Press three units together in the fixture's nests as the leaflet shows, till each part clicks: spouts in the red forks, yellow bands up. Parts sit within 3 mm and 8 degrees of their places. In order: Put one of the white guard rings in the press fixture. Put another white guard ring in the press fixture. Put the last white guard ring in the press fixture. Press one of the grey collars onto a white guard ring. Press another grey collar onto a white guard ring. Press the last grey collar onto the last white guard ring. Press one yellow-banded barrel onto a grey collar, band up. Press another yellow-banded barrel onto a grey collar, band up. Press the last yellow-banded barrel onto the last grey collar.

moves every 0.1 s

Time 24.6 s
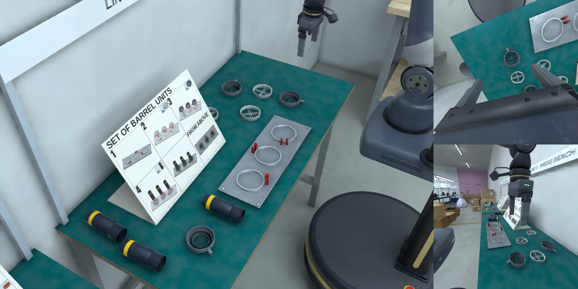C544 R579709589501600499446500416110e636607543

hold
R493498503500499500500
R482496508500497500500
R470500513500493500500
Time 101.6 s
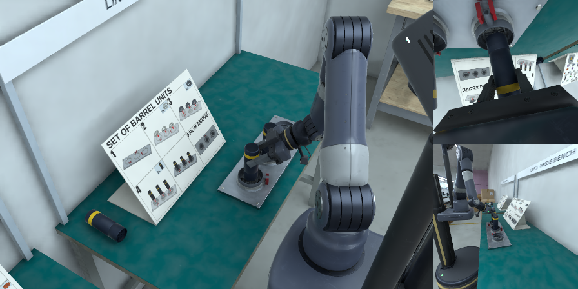C544 R521739481418557501499500400044e570624459

R500507500
R500507499
R500508499
R500508500
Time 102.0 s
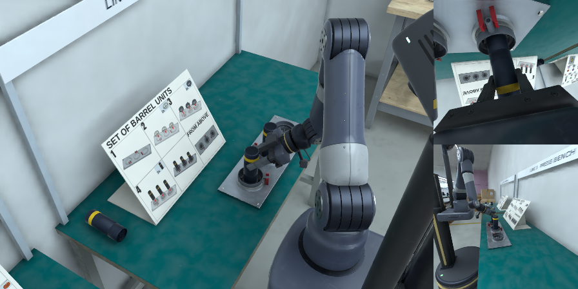C544 R521743481418557501499500400044e570626462

R500507500
R500507499
hold
hold
R499503499
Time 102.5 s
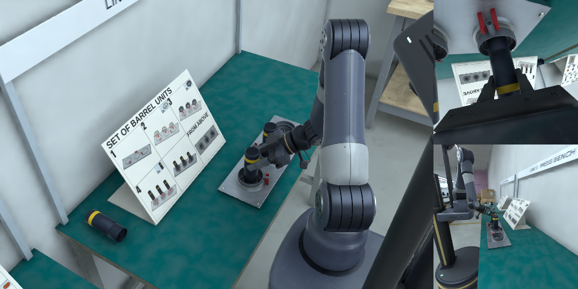C544 R521744481417556501499500400044e570628463

R499501499500499499518
R499500499
R500500499500500499500
hold
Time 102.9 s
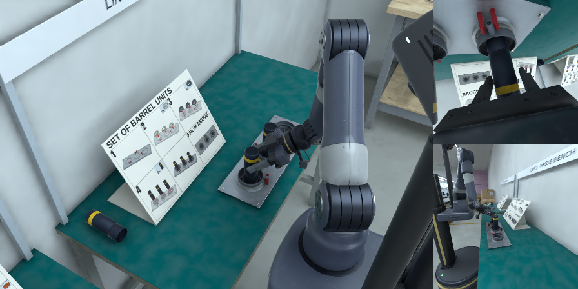C544 R521744480418557500499500400062e570627463

hold
hold
R500488500
R500474500
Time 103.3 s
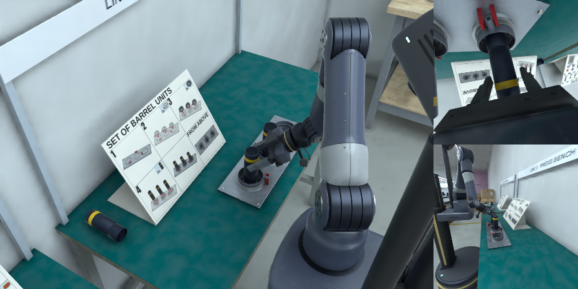C544 R521740481418557501499500400062e570626461

R500461499
R498455498
R489459491499501499500
R478469483498501497500
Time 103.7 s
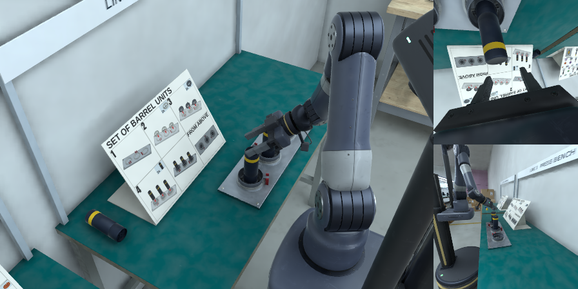C544 R519724479418558501499499400062e569613443

R468483476497502495500
R462495471497502493500
R459500469496503492500
R459502470496504492500
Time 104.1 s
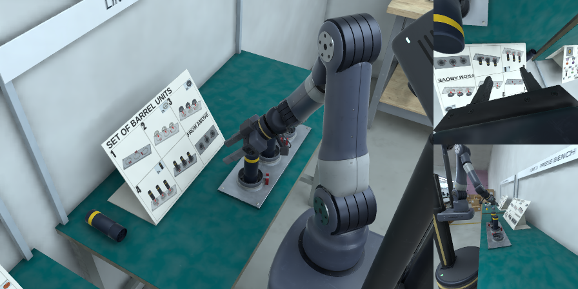C544 R501720465426567501494494400062e561607428

R458503471496504491500
R459504472496504490500
R458504473496504490500
R459504474495505490500
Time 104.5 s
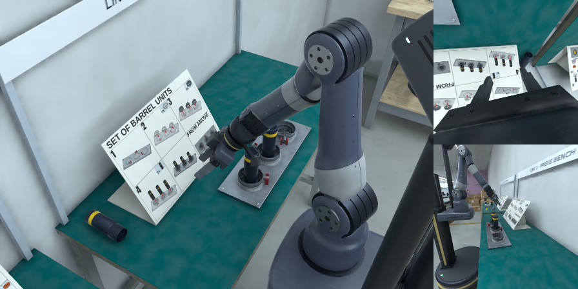C544 R483722453437578501486490402062e554606419

R461504477496505491500
R464504479497505491500
R466504481496505492500
R466504481496505492500
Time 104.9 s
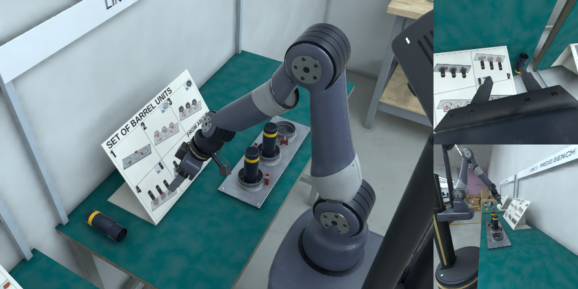C544 R467724443449586501477487403062e545608416

R465504481496505491500
R461505480497505490500
R458507480497506489500
R457508481497507489500
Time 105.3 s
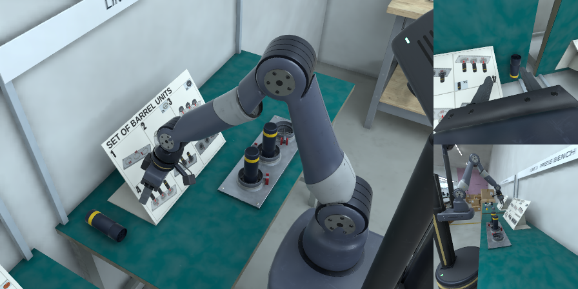C544 R449727434464593501468488406062e531613415

R456508483497507489500
R454509484497507489500
R454510487497507490500
R454512492498506491500
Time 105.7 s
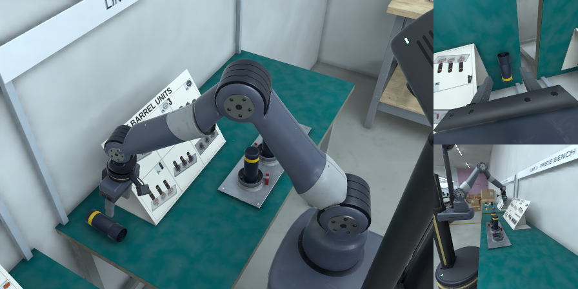C544 R429732428481598500456491411062e512624414

R454515498499505491500
R456517504499505491500
R461521515499506492500
R469525524499505493500
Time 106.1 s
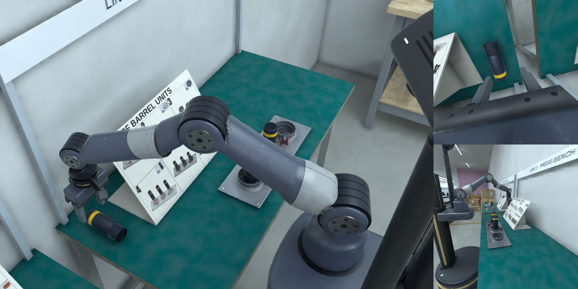C544 R411741431495600500448497415062e493647416

R483526528500504495500
R495524527500503497500
R500518518500501499500
R501513508500500500500
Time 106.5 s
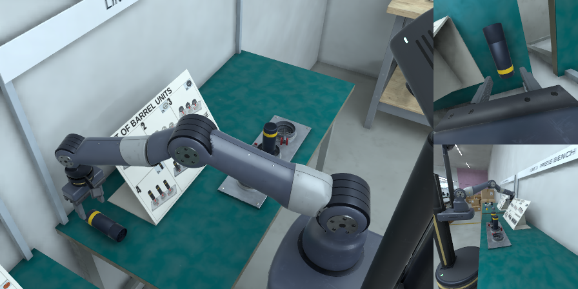C544 R408751440500600500445500416062e486664422

R501506501
R501503500
hold
R501500500
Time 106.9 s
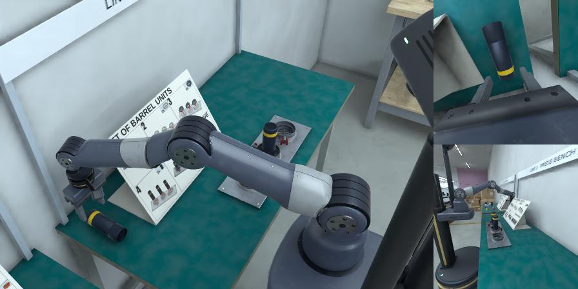C544 R408753440500600500445500416062e486665422

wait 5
R503499501
hold
hold
R501498500
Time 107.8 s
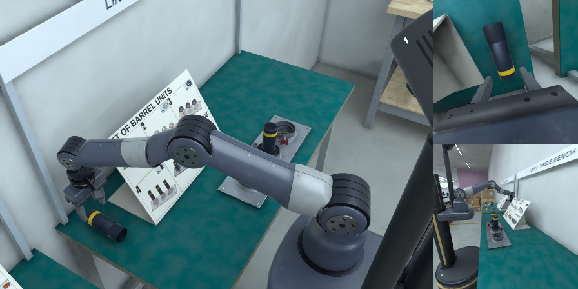C544 R408753440500600500445500416062e486665422

hold
R501500500
R501508501
R500517501500501500500
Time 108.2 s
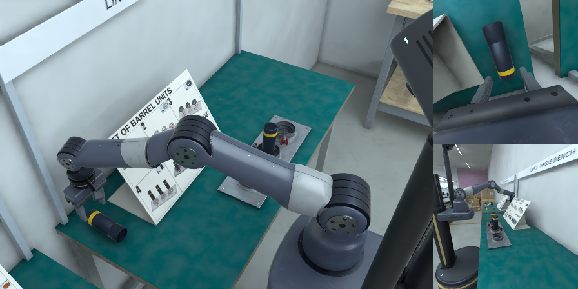C544 R408754440500600500445500416062e486666422

R500525501
R500527501
R501522501
R501514501
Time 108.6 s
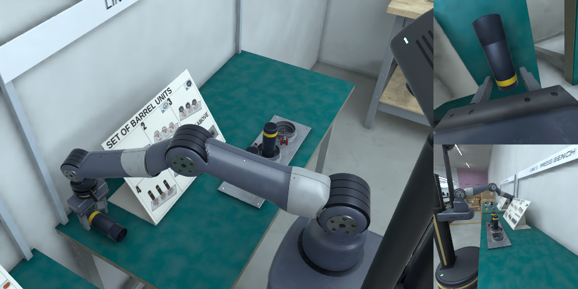C544 R408765441500600500445500417062e484673423

R500506501
hold
hold
R502499500500500500470
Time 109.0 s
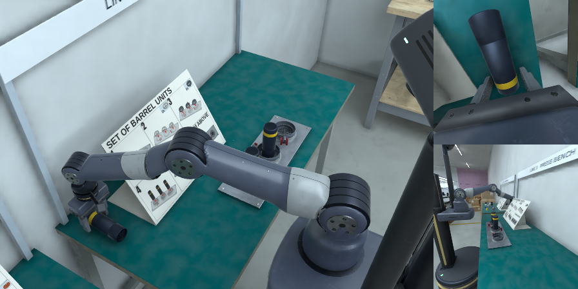C544 R408767441500600500445500417062e484674423

hold
hold
hold
hold
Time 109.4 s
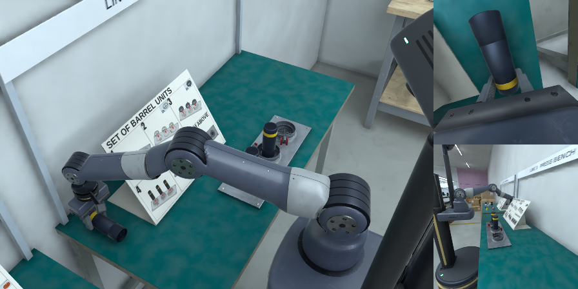C544 R408767441500600500445500417044e484674423

hold
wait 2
R502490493
R504480484500500501500
R511470478501500502500
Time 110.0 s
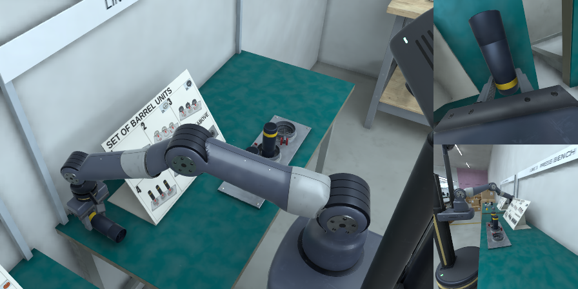C544 R408764439500600500445500417044e485669421

R521464477501500503500
R530461479501500504500
R536463484501500503500
R541465490501500503500
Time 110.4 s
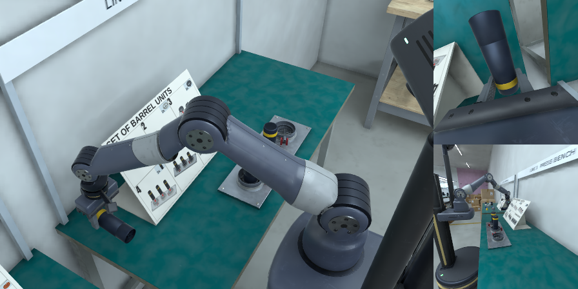C544 R420747429494600502445499417044e495644415

R544468495501499504500
R546470501502499504500
R547472506502500504500
R547474509502500505500
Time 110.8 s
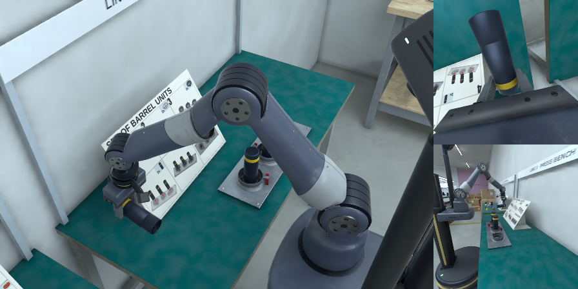C544 R439734429487599505445497416044e513624413

R548475512503500505500
R548478516503500506500
R547480519503499506500
R547481521504499507500
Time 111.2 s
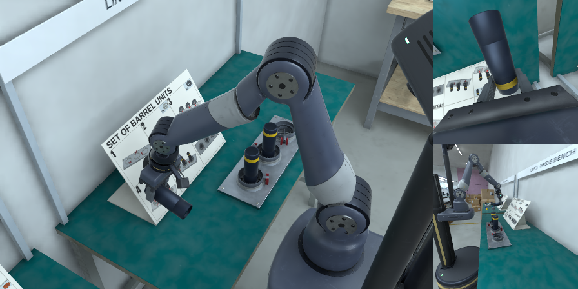C544 R460725435477597509447495416044e534611412

R546482522505500507500
R545483525505500508500
R545484527505500508500
R545485529506500509500
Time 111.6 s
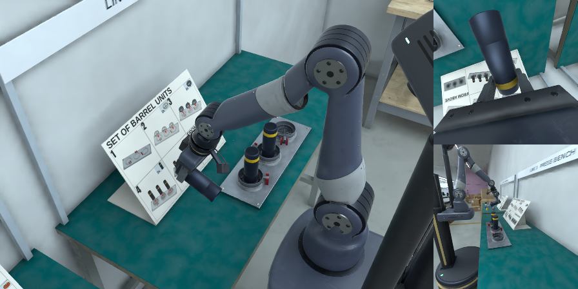C544 R479717446465592515448494415044e555604409

R543486529507500510500
R540488529507500509500
R537489529506501509500
R533491527506501508500
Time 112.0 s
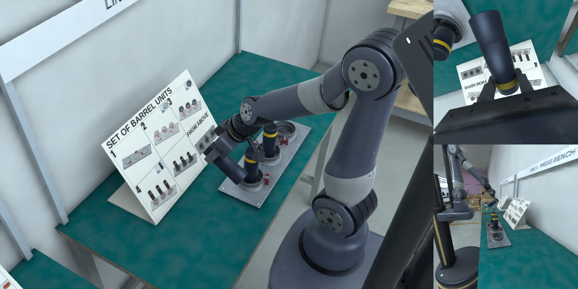C544 R497712459451584523449494414044e568603402

R530493526506500508500
R529493526506500509500
R530493529507500509500
R533493532508500510500
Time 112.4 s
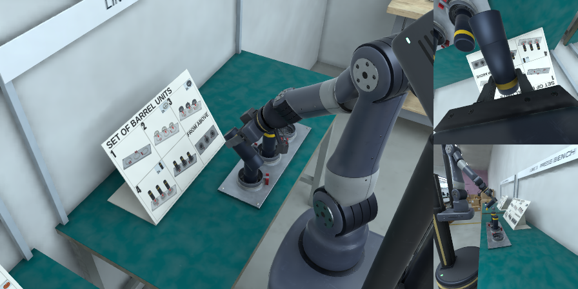C544 R510708470440574530449494414044e570603400

R536492536509500512500
R537491538509500513500
R536492540510500513500
R536493541510500513500
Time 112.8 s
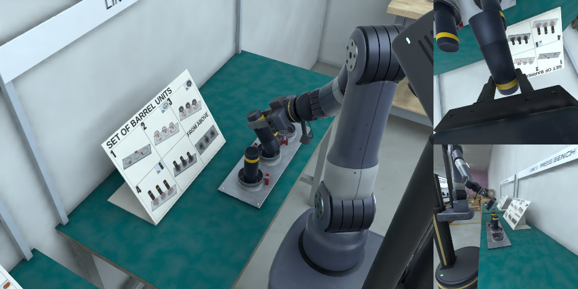C544 R526704487427556539450496413044e570604413

R535494542510501513500
R534495542509501513500
R533496543509501514500
R532497544509500513500
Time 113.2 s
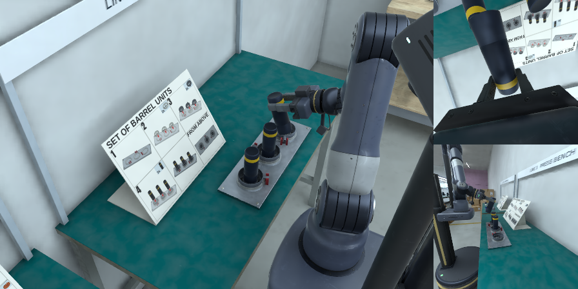C544 R541702506418534546450497413044e579610435

R530499545509501512500
R527502547508501512500
R523506548508501512500
R516514546507501511500
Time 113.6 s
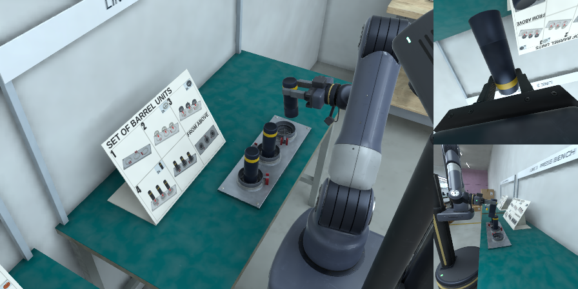C544 R553703526414512549450499413044e589624455

R508523542507501509500
R501536526505501506500
R498546510502501503500
R498544501
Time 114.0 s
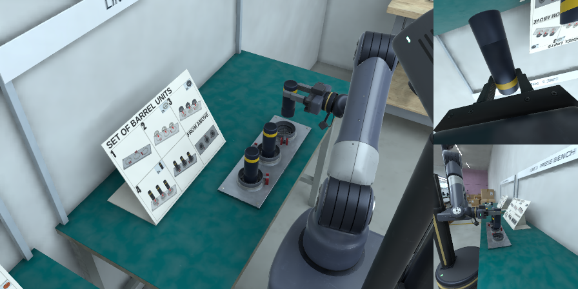C544 R555718539414500551449500414044e594643472

R498537499500500500500
R498525499
R499514500
R500506499
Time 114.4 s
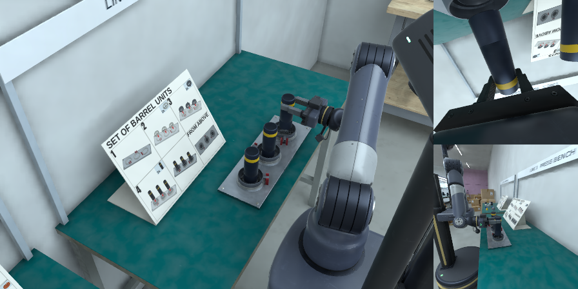C544 R554730539414500551449500414044e596652477

R500503499
hold
R499500499
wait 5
R499500499
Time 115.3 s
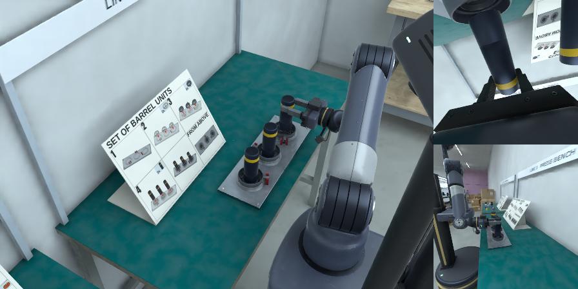C544 R554731539414500551449500414044e596653478

R498500498
hold
hold
hold
R499504500
